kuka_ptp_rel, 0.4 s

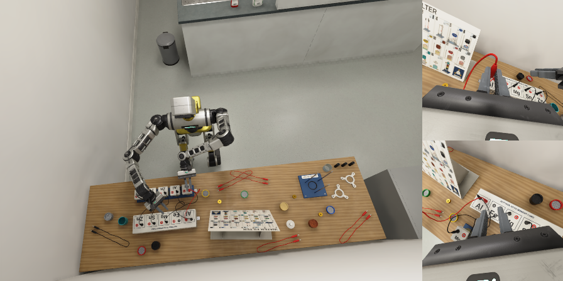R joints 90 39 -68 69 89 -73 -11, 639 -199 1050, 47 40 -79, 65 -76 0, 23. L joints 125 3 -113 102 -126 78 -62, 534 -34 1086, 92 5 -40, 10 -99 11, 11. Torso joints 359. Base. Camera 859 144 2467, -42 -1 -91, 10 99 -5

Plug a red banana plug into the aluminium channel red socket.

R: PTP_REL {A1 2.79, A2 1.98, A3 2.44, A4 -4.43, A5 2.10, A6 -5.07, A7 -5.50}
L: PTP_REL {A1 -4.94, A2 -9.91, A3 -0.47, A4 -4.27, A5 -6.49, A6 -7.38, A7 -3.13}
L: GRIP(0.0)
